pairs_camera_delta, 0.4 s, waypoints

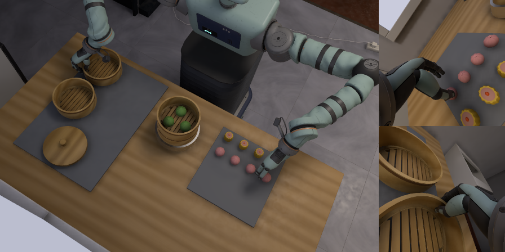R -411 -218 1278, -7 44 89, -96 20 -18, 0, tips 12 35 104, 18 45 105, 4 45 105. L 254 142 1111, -8 44 90, 67 -64 37, 46, tips 13 -10 105, 17 -69 105, 3 -69 105. Base. Camera 1916, 7 -44 -89

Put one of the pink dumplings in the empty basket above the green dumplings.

R: position x=+0 y=+0 z=+0 rotation rx=+0.0 ry=+0.1 rz=+0.0 thumb thumb_x=+8 thumb_y=+38 thumb_z=-27 index index_x=-3 index_y=-28 index_z=-18 middle middle_x=+0 middle_y=-14 middle_z=-8 | L: position x=+20 y=+23 z=+13 rotation rx=-0.1 ry=-0.6 rz=-1.8 grip=+1 thumb thumb_x=+0 thumb_y=+0 thumb_z=+0 index index_x=+0 index_y=+1 index_z=+0 | base forward=+0 left=+0 turn_left=+0.0
